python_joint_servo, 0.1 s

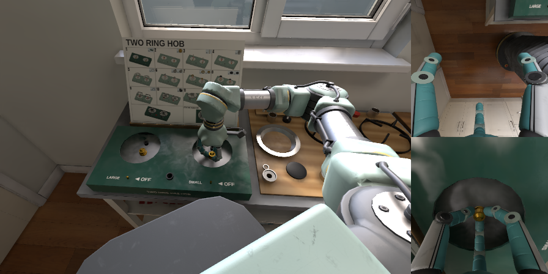R joints 71 47 -79 119 -141 114 92, 424 -216 39, 0 0 -100, -49 87 0, 20, tips 0 -19 148, 15 9 148, -15 9 148. L joints 125 64 -104 106 -117 129 -93, 419 370 286, 0 0 -100, 0 -100 0, 142, tips 0 82 147, 71 -41 147, -71 -41 147. Torso joints 306. Base. Head -25 49. Camera 96 -33 559, 59 -28 -75, -43 -90 0
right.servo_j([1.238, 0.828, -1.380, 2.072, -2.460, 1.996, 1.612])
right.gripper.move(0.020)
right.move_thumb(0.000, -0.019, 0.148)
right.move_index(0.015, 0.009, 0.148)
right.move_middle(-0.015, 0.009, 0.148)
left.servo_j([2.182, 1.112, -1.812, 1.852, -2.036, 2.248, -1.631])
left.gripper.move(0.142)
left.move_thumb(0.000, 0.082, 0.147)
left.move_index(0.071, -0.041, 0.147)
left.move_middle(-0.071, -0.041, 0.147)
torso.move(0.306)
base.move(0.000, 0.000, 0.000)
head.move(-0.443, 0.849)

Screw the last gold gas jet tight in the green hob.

right.servo_j([1.208, 0.827, -1.339, 2.070, -2.484, 2.025, 1.774])
right.gripper.move(0.003)
right.move_thumb(0.000, -0.006, 0.141)
right.move_index(0.002, 0.001, 0.139)
right.move_middle(-0.001, 0.001, 0.139)
